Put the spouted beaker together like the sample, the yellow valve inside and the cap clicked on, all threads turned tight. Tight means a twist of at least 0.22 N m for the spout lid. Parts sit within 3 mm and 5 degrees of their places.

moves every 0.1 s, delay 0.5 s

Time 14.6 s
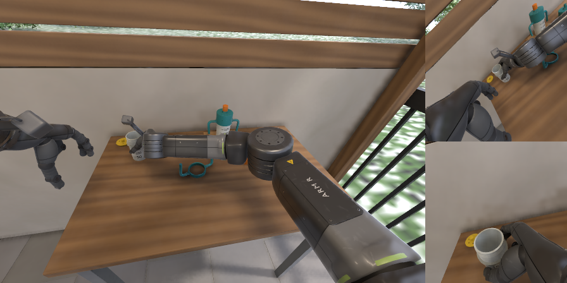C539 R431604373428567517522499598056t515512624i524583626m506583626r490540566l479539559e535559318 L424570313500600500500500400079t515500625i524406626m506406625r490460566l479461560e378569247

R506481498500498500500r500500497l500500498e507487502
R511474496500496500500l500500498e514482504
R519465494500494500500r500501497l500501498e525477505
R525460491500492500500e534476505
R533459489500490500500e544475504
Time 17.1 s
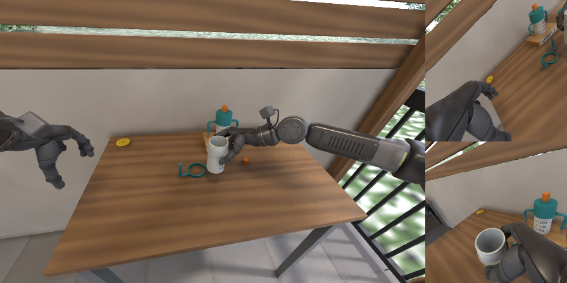C538 R513589341435567464451499587052t515514624i524580625m506581626r490542556l478542551e617552290 L423570314500600500500500400079t515500625i524406626m506406625r490460566l479461560e378570247

R502513498
R499507499
hold
R500500499
hold
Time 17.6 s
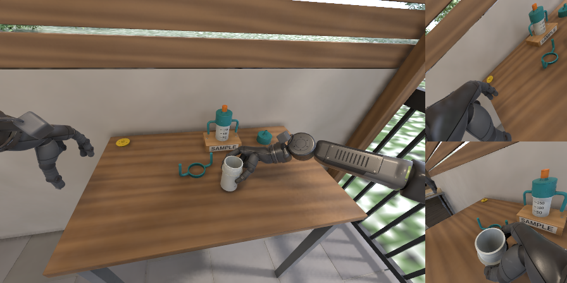C538 R520603338439567458443500582052t515514624i524580625m506581626r490542556l478542551e620557286 L423570314500600500500500400079t515500625i524406626m506406625r490460566l479461560e378570247

hold
hold
hold
R499500499
hold
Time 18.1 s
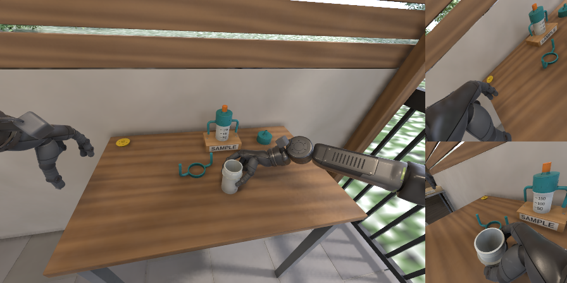C538 R520604338439567458443500582052t515514624i524580625m506581626r490542556l478542551e619558286 L423570314500600500500500400079t515500625i524406626m506406625r490460566l479461560e378570247

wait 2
Rt500506499i500498500m500496499 Lt500498500i500501500m500501500
Rt499500500i499500500m500499500 Lt500493501i500503501m500504500r500500498l500500499
Rt500499500i500501500m500501500 Lt500498500i500501500m500501500r500500499l501500500
Rt500499500i500502500m500502500 Lt500502500r499500500
Rt500498500i500503500m500503500 Lr500500501l500500501
Rt500497500i500503500m500503500
Rt500492500i500508500m500508500r500499504l500499501
Rt500490500i500510500m500509500l501498505
Rr501497504l500499504
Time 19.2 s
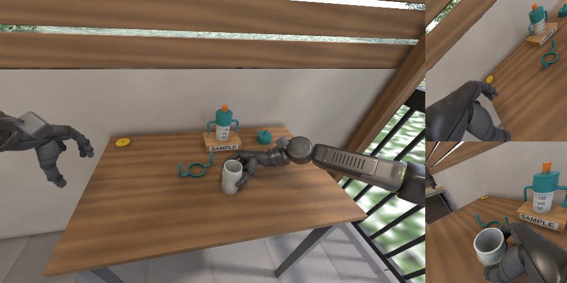C538 R520605338439567458443500582055t516512624i524581625m506582625r490542556l478542551e619558286 L423570314500600500500500400073t515497625i524408626m506408625r490460565l479461559e378570247

Rr500499505l500499503
Rr500500504l500500502
Rr500501503
R501496500r500500502l501500502 L502500500
R503491502r500500502 L507502503e499493502
